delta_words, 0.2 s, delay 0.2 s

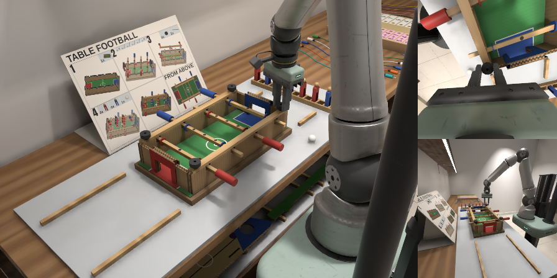R 176 596 1026, 0 100 0, -53 0 85, 26. Base. Camera 715, -2 57 82, 100 4 0

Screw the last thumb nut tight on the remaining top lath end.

R right 1 away 1 cw 55 close 26 B500500500
